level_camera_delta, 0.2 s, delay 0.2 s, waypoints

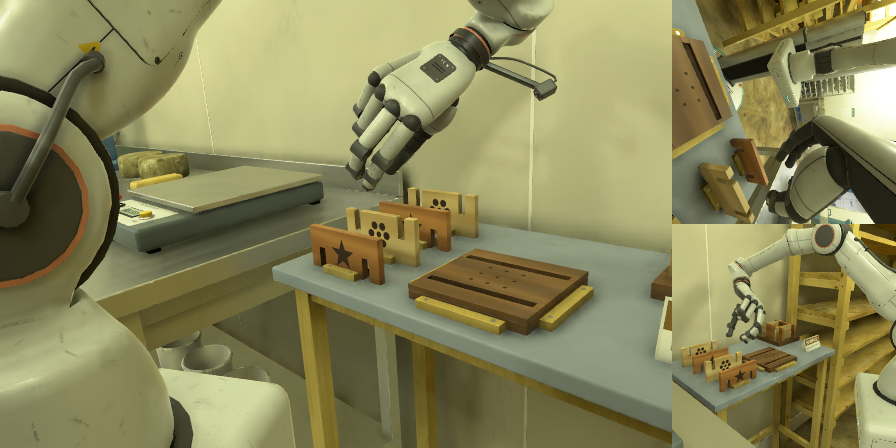R 55 133 738, -51 76 41, -62 1 -78, 50, tips 21 30 177, 34 102 178, 9 102 178, -14 57 94, -30 55 85. Base. Camera 294, -2 28 96, 100 9 0

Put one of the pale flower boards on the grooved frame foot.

R506517516511510513491t500507499i500496499m500497500l500500500 B500500500
